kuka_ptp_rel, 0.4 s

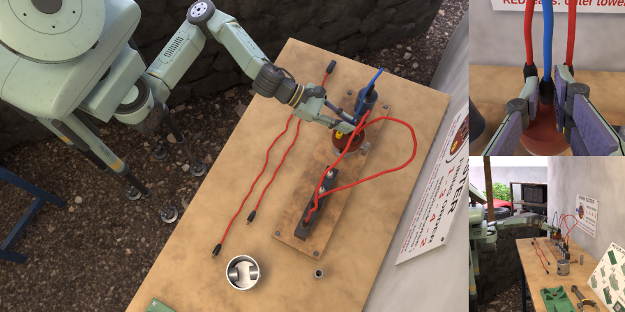R joints -90 95 73 121 125 50 -52, 799 212 178, 92 8 -37, 8 -100 -1, 16. Torso joints 586. Camera 860 -307 1145, -28 28 -92, 87 48 -11

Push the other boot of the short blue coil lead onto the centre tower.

PTP_REL {A1 -0.10, A2 1.15, A3 -1.61, A4 -0.36, A5 -2.10, A6 0.54, A7 0.64}
GRIP(7.6)
